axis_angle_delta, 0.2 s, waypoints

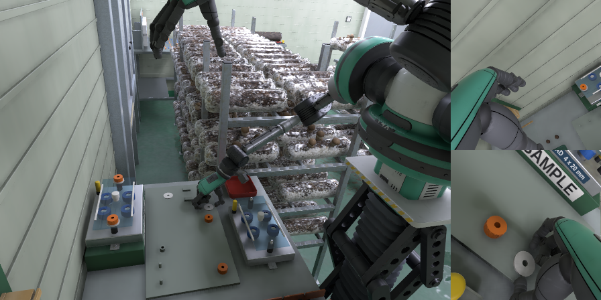R 434 -308 4, 0 1 -100, 99 14 1, 28, tips 17 17 107, 16 77 107, 6 44 75, -10 40 66, -21 39 60. L 533 -50 606, 0 0 -100, -100 0 0, 96, tips 15 12 123, 21 -106 124, 4 -106 125, -13 -107 122, -28 -104 102. Base. Camera 603 526 720, -22 -85 -48, -97 22 6

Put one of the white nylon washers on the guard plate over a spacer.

right position: 0.0 0.0 0.0; gripper: 2.1; thumb: 0.0 0.5 0.0; index: 0.0 -0.5 0.0; middle: 0.0 0.0 0.0; ring: 0.0 0.0 0.0; little: -0.1 0.0 0.0
left position: 0.0 0.0 0.0
base: 0.0 0.0 0.0
